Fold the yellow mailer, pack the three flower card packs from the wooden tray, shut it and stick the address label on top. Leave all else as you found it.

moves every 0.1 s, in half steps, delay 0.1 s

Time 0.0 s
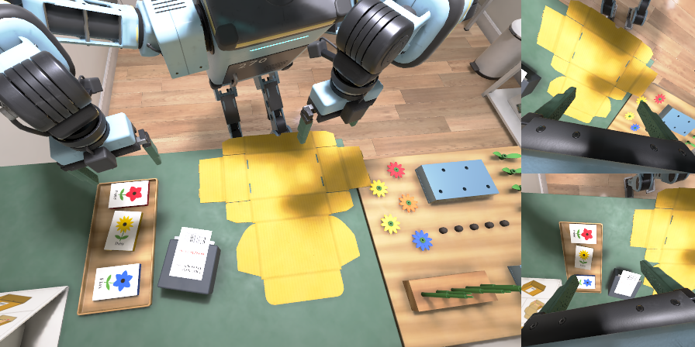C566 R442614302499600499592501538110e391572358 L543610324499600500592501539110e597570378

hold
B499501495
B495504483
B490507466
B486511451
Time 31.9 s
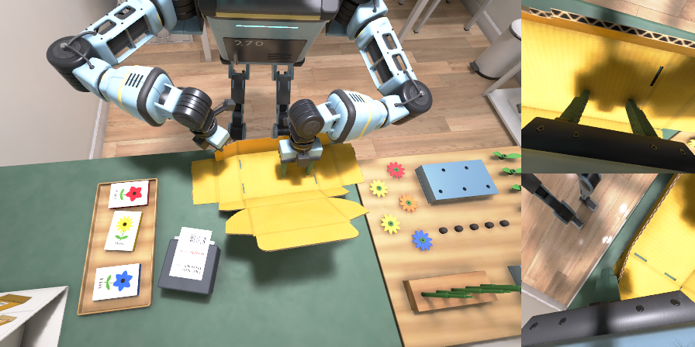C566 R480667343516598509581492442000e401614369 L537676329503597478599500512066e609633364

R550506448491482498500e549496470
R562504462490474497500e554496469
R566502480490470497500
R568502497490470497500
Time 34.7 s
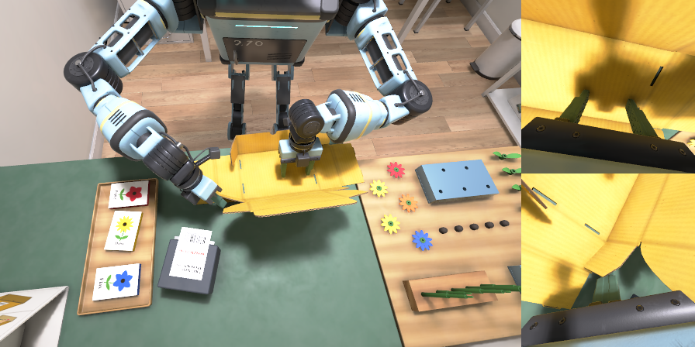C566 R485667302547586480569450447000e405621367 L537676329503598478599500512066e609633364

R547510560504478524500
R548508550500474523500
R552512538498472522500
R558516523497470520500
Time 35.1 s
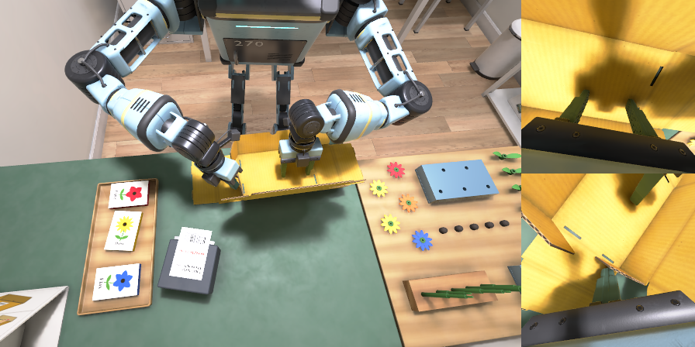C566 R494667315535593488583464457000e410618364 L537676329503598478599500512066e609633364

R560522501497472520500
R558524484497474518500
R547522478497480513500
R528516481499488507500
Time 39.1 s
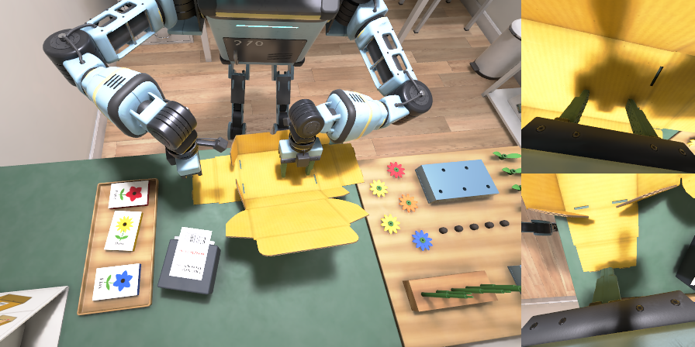C566 R468655321503600500525499403000e405606367 L537676329503598478599500512066e609633364

R575472508505500481500
R578488510505500481500
R581504510505500481500
R579520508503500482500
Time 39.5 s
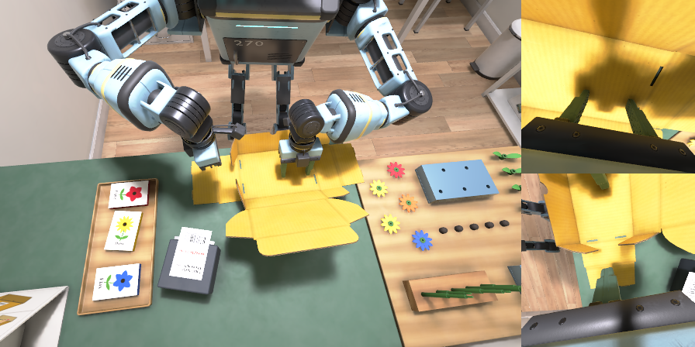C566 R484648323516599502525498403000e411604363 L537676329503598478599500512066e609633364

R575532508503500487500
R566542506503500490500
R555544504503502490500
R540536503502502491500
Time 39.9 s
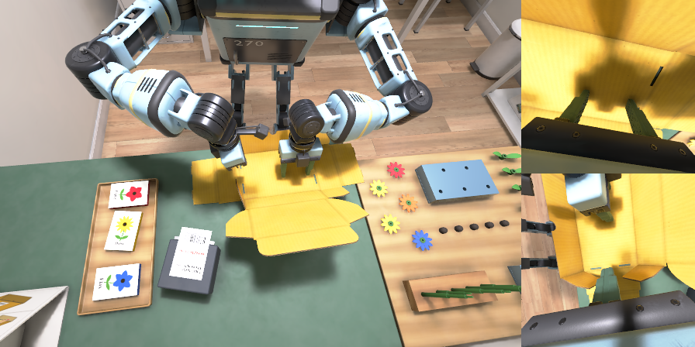C566 R500653326526596504525497403000e418609360 L537676329503598478599500512066e609633364

R523518500
R488470493499498507500
R459422488497498518500
R460392487496500522500e509420502
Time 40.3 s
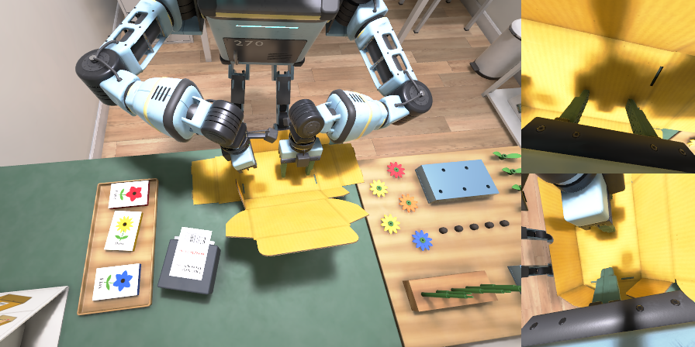C566 R504655327527596505525498403000e421611359 L537676329503598478599500512066e609633364

R476394492497500520500e526422500
R492432494499500514500e523450500
Re509476502
hold
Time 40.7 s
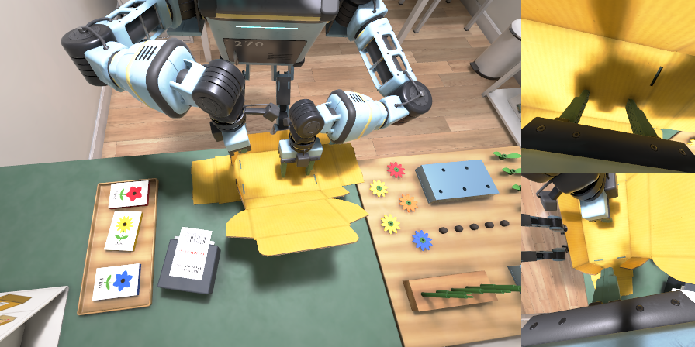C566 R499634326514599501525498403000e423596359 L537676329503598478599500512066e609633364

hold
R499504494
hold
R491508493
R447528487499500507500
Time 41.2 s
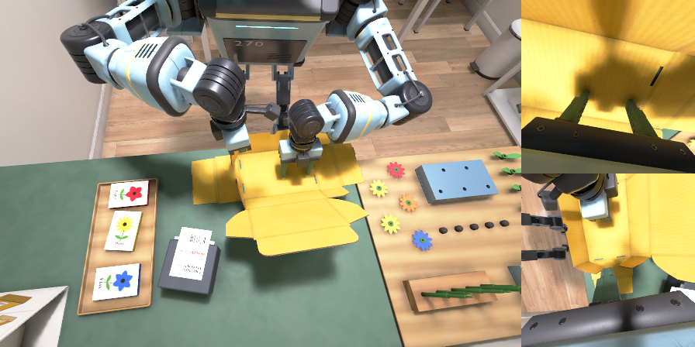C566 R498634326514599502525498403000e424595359 L537676329503598478599500512066e609633364

R399550477497500513500
R377562473498500516500
R378568474499500514500
R392582477499500512500
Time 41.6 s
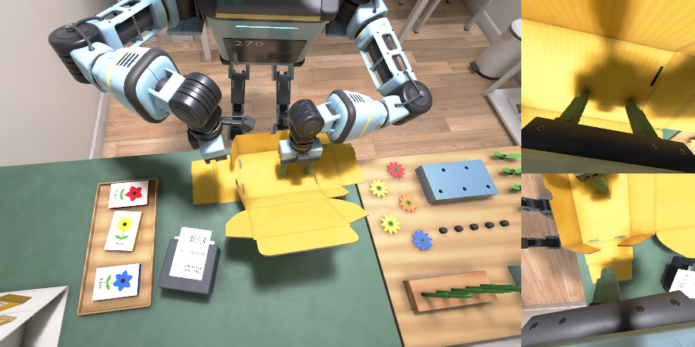C566 R481642323506600500525499403000e413599363 L537676329503598478599500512066e609633364

R405594479499500507500
R418608482
R432610483e463542525
R460586489
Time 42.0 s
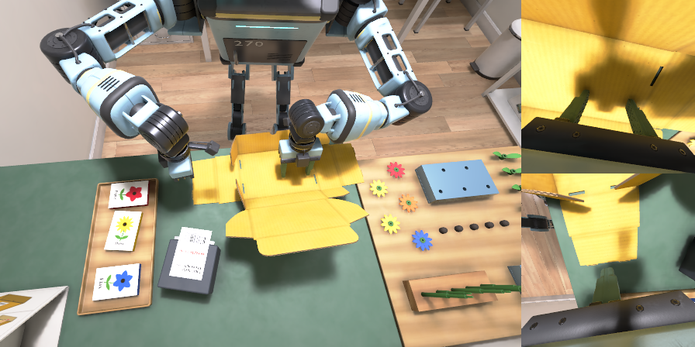C566 R459662319500600500525500403000e401609369 L537676329503598478599500512066e609633364

R492552494
R510532497
R514524498
R518516499
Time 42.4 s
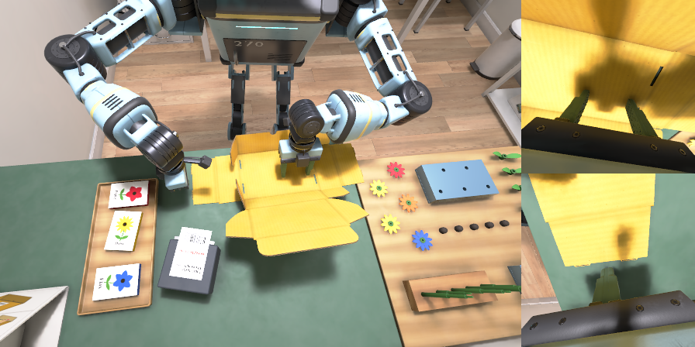C566 R455675318500600500525500403000e399614371 L537676329503598478599500512066e609634364

R523508500
hold
hold
hold
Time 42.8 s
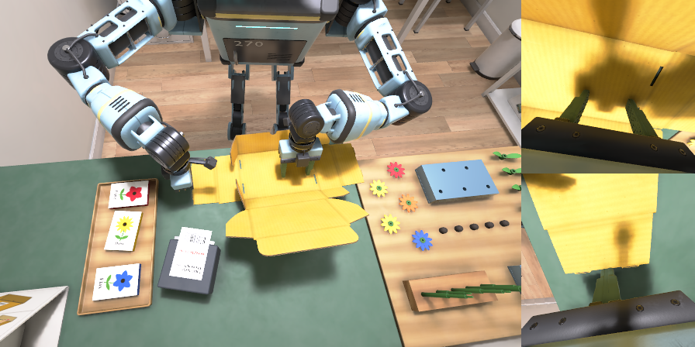C566 R457676319499600499525499403000e400614370 L537676329503598478599500512066e609634364

R512494497
R512482497
R514474498
R514474498
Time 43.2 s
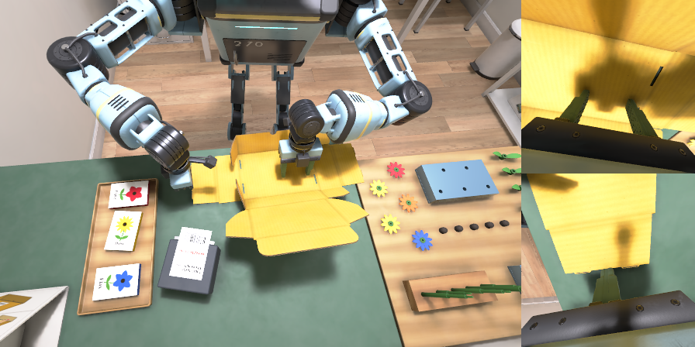C566 R457674319499600500525500403000e400614369 L537676329503598478599500512066e609634364

R517474498
R518470499
R521470499
R517470498
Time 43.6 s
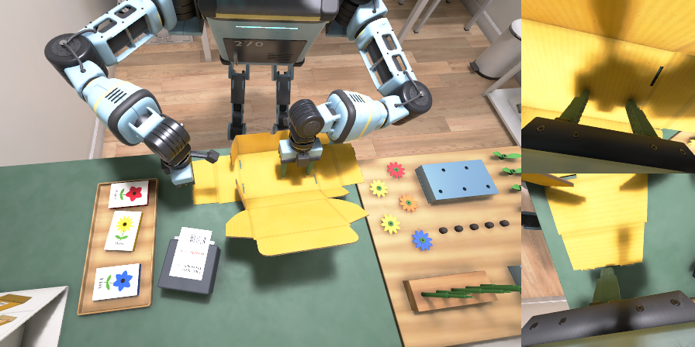C566 R460667319500600499525500403000e401611369 L537676329503598478599500512066e609634364

R526458500
R537442501501500498500
R550438504502500491500
R558444507504500485500e521474489
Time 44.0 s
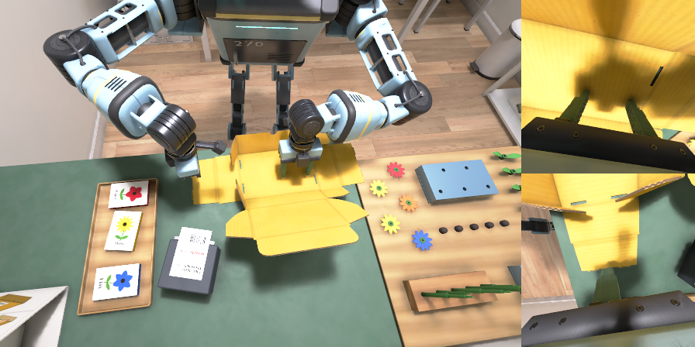C566 R467657320501600500525499403000e404607367 L537676329503598478599500512066e609634364

R567460509505500481500
R575472508505500481500
R579490508505500481500
R582504508503500482500
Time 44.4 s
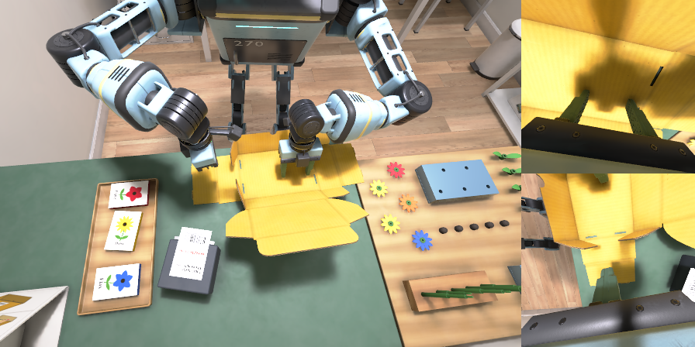C566 R482648323514599502525498403000e409604364 L537676329503598478599500512066e609633364

R578520507502502484500
R575532508504502485500
R565542507504500488500
R556544506502500491500
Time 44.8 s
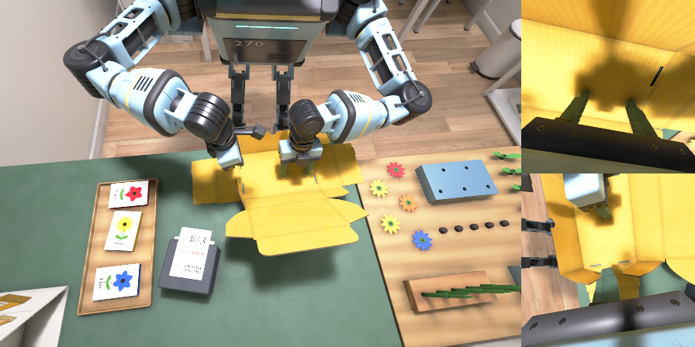C566 R498652326526597504524498403000e416608360 L537676329503598478599500512066e609633364

R542536502501500493500e518516493
R521518499
R486470492499500507500
R459422488498500516500
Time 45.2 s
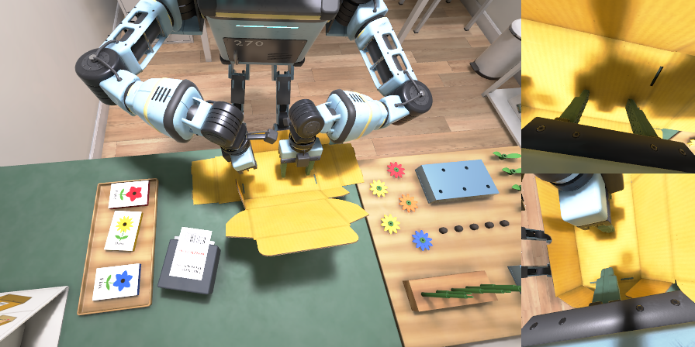C566 R505657327529596505524497403000e421612359 L537676329503598478599500512066e609633364

R461390488496500522500
R476392492497498523500
R492432494
R498480496
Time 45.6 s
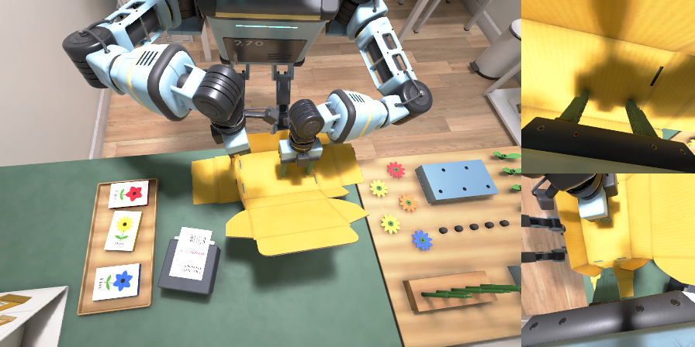C566 R499635326515599502525498403000e423598359 L537676329503598478599500512066e609633364

hold
R499504494
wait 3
R448528485499500507500
R396552478497500513500e434516523
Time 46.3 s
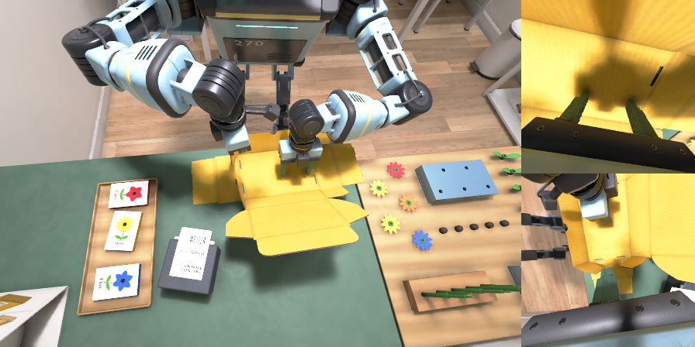C566 R498634326514599502525498403000e424597359 L537676329503598478599500512066e609633364

R371566474498502516500e424518530
R377568476498500516500
R393580478499500512500
R408594479499500507500
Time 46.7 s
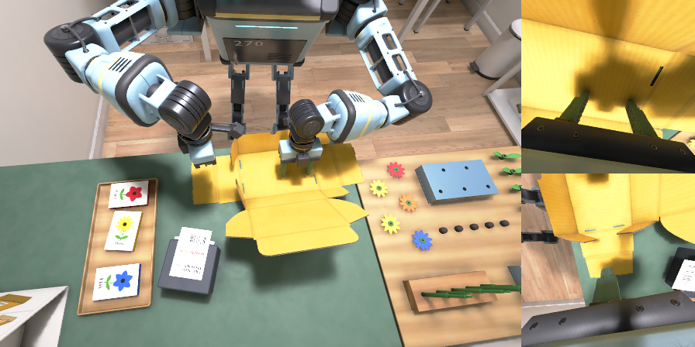C566 R474646322503600500525499403000e409601365 L537676329503598478599500512066e609633364

R419608480
R431610485
R460586489
R491556495
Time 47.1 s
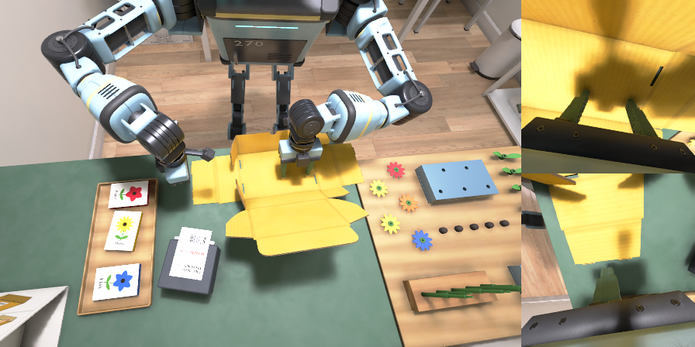C566 R456668319500600500525500403000e399611370 L537676329503598478599500512066e609633364

R510532497e506506495
R514524498
R520514498
R523508500
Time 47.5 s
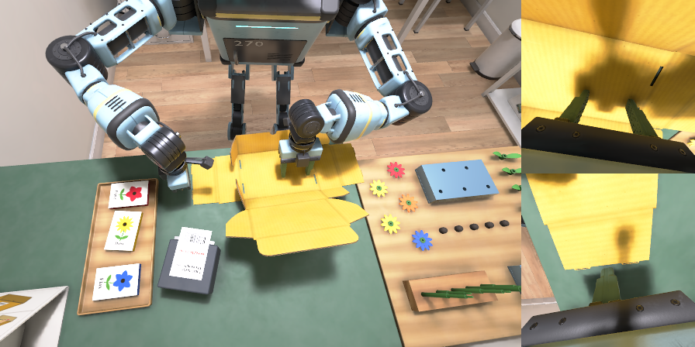C566 R456676319500600500525500403000e399614370 L537676329503598478599500512066e609633364

R520508500
hold
hold
R511500499
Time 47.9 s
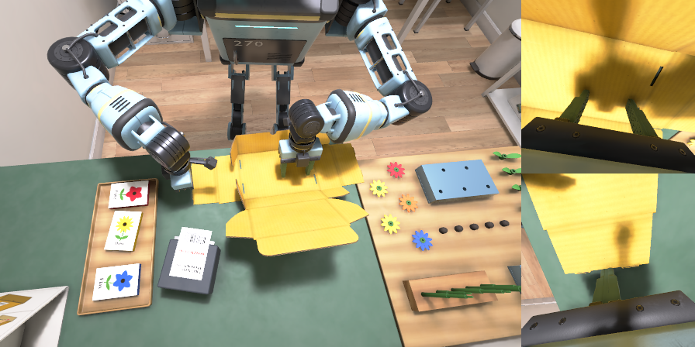C566 R457676319498600499524499403000e401614369 L537676329503598478599500512066e609633364

R507494498502500497500
R507488498
R507486498
R508482496
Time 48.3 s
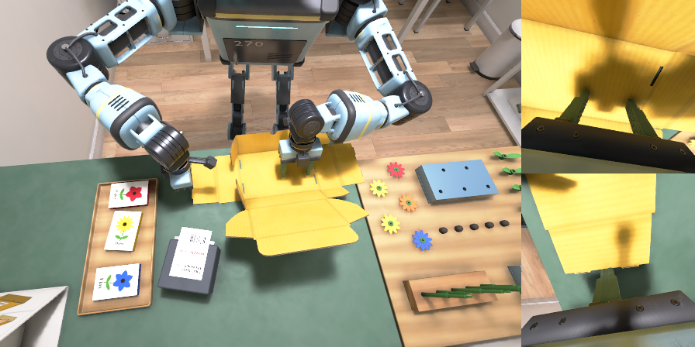C566 R457674319499600500524500403000e400614369 L537676329503598478599500512066e609633364

R510478497
R512474497
R517470498
R518472499
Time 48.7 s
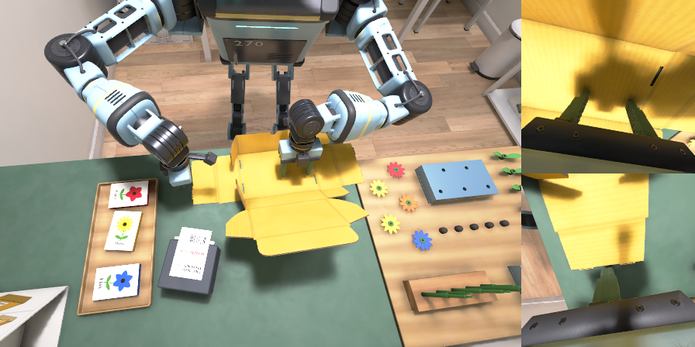C566 R459669319499600500524500403000e401612369 L537676329503598478599500512066e609633364

R518470499
R527458501
R539442502500500497500
R550440504502500491500
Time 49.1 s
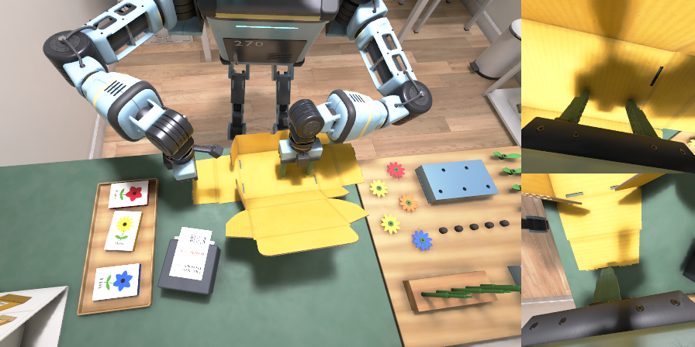C566 R464660320500600500524500403000e403608368 L537676329503598478599500512066e609633364

R558444504504500485500
R566458506505500481500e521482489
R575470508505500481500
R579490508505500481500
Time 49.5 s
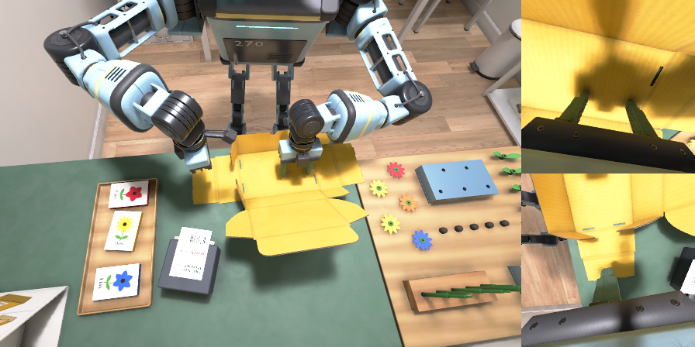C566 R477649322511599501524498403000e407604365 L537676329503598478599500512066e609633364

R581504510505500481500
R578520510502500484500
R575532508503500487500
R566544506503500490500
